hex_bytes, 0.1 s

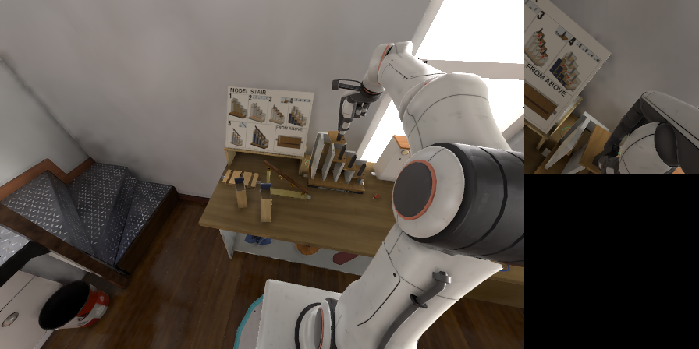R 324 377 629, 3 100 -1, 16 1 99, 0, tips 21 51 176, 23 80 178, 9 64 89, -14 60 80, -31 59 73. Base. Camera 718, 0 71 70, 100 0 0

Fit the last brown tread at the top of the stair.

81580B8898057FF81CFF2800800800800800800800800800800800800800800800800800800
